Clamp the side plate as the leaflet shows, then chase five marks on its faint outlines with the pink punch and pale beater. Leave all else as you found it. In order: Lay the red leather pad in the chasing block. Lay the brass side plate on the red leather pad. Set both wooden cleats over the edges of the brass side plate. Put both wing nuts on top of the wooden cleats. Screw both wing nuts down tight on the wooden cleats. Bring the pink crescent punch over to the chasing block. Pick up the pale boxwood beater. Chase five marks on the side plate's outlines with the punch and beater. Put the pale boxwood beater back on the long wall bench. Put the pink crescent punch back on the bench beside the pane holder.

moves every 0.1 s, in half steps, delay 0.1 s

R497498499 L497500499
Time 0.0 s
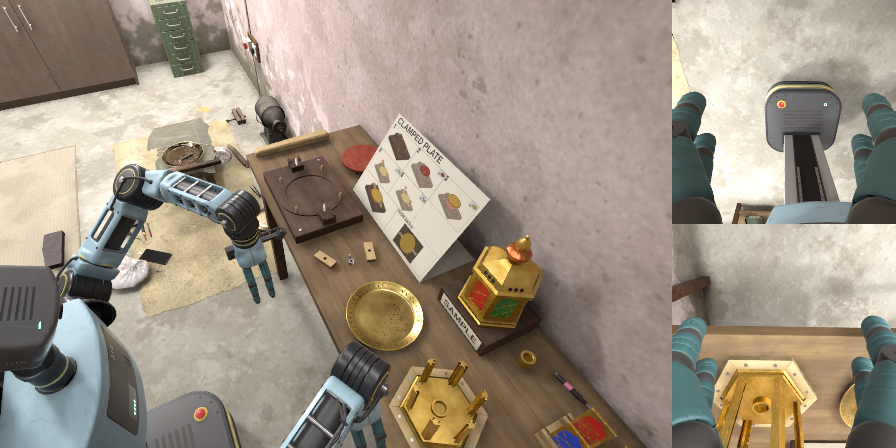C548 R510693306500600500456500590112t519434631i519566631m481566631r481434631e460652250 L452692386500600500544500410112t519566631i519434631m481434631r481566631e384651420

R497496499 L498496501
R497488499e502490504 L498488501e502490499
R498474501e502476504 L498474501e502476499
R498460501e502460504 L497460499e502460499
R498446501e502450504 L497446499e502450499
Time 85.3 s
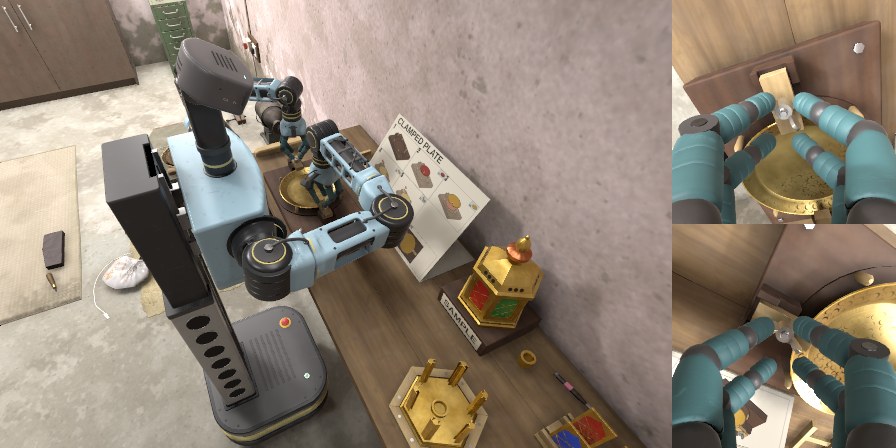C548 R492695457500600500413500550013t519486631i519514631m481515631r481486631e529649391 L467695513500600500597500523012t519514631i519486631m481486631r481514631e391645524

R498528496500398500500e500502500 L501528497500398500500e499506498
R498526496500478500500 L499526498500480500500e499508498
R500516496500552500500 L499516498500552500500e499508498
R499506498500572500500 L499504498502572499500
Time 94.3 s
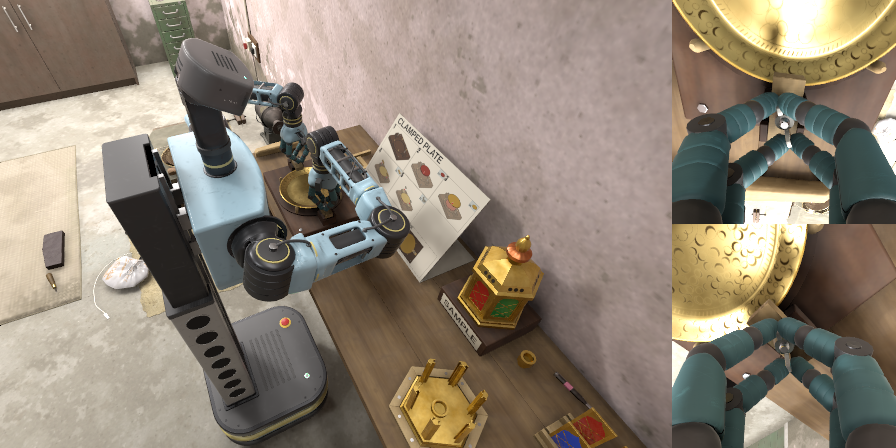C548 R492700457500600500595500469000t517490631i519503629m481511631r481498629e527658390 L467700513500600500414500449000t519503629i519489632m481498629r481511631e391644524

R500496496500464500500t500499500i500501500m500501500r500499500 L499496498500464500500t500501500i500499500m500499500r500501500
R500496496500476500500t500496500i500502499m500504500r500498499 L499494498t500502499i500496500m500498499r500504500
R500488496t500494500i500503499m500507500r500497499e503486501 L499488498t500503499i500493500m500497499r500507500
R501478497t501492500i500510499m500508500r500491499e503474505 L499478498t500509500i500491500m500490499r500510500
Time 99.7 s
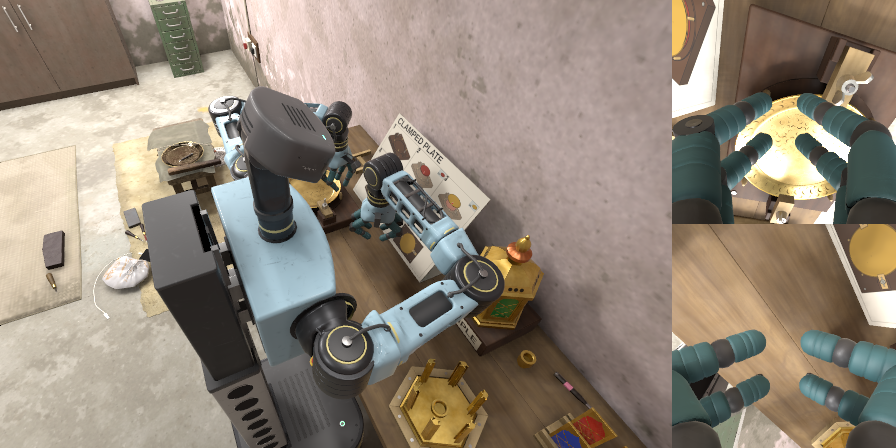C548 R527689414499600501599501486021t518481609i519518609m481519609r481482609e561647349 L502691470499600500424499435018t518517631i519483631m481483631r481517631e426644484

hold
hold
hold
hold
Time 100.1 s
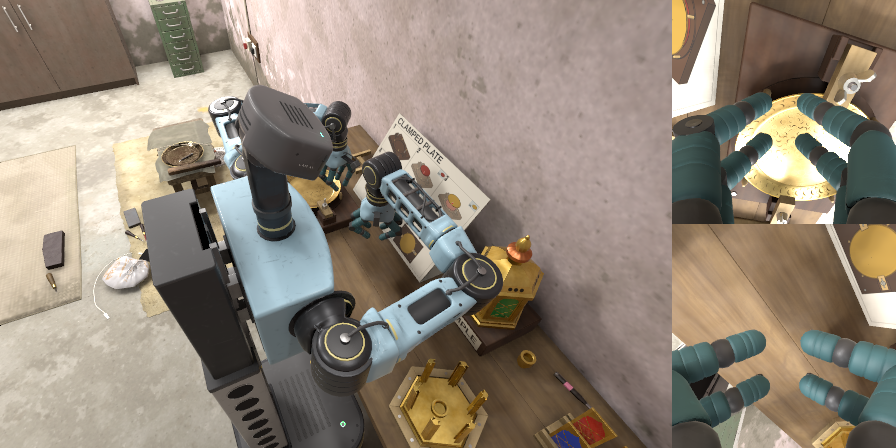C548 R526689416500600500599500486021t518481609i519518609m481519609r481482609e562647349 L501692471500600499424499435018t518517631i519483631m481483631r481517631e427644483

R523456475500486500500t500501500m500499500e514464479
R543414460500470500500e521424458
R558378446500458500500e526392436
R565366438500454500500e519382426
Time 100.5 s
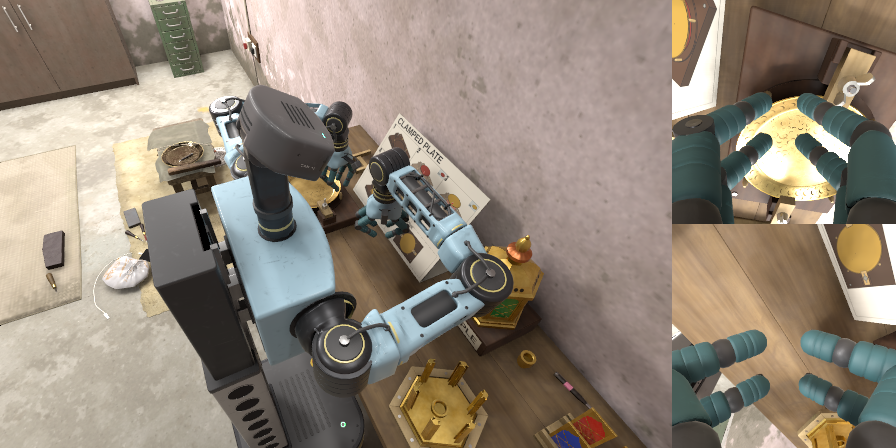C548 R531682412500600500600500494020t518482609i519518609m481518609r481482609e564643346 L502692471500600499424499435018t518517631i519483631m481483631r481517631e427644483

R568360434500452500500e509382419
R568360434500450500500e497386419
R568362434499450498500e488394419
R570366434499450498500e481404422
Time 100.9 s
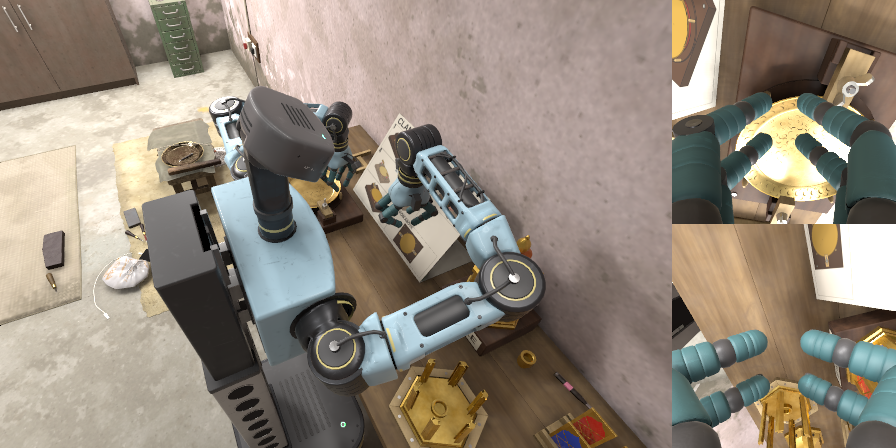C548 R542661402500600501598500521020t518482609i519518609m481518609r481482609e567625333 L502691471500600499424499435018t518517631i519483631m481483631r481517631e427644483

R578382427499448498500e476416418
R586402418499444498500e479438414
R599434408500438500500e485460409
R611460399499432498500e495488406
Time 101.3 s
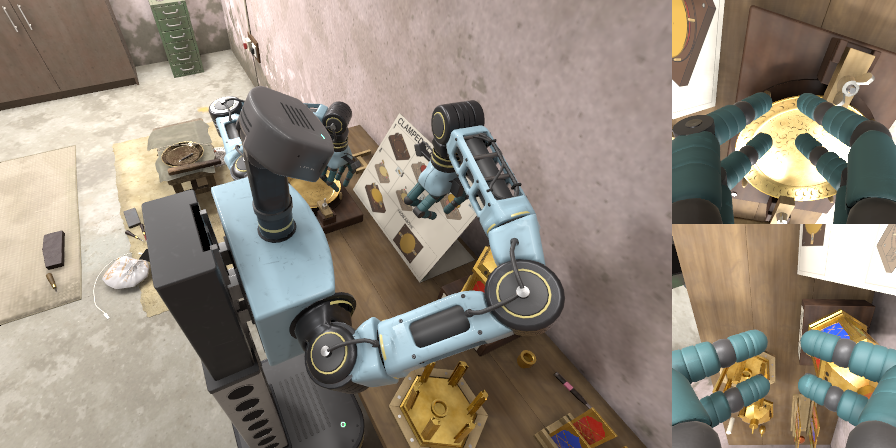C548 R554643391501600501588499548020t518482609i519518609m481518609r481482609e564611320 L502692471500600499424499435018t518517631i519483631m481483631r481517631e427644483

R619482393499430498500e497502405
R621492390499428498500e498514411
R624498386498428496500e493512419
R624500386498426496500e493518428
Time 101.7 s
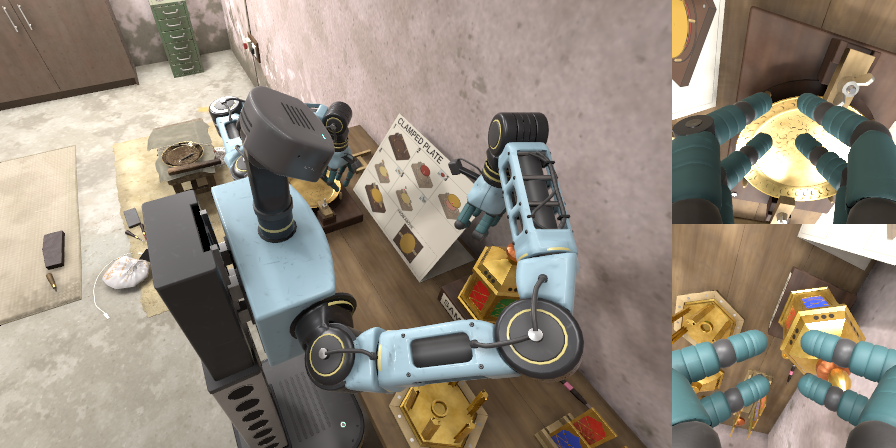C548 R573639375501600502563498577020t518482609i519518609m481518609r481482609e563610305 L502691471500600499424499435018t518517631i519483631m481483631r481517631e427644483

R624500386498426496500e491514437
R622506387498428496500e494518449
R617522394498430496500e498526456
R607544401497434495500e501530462
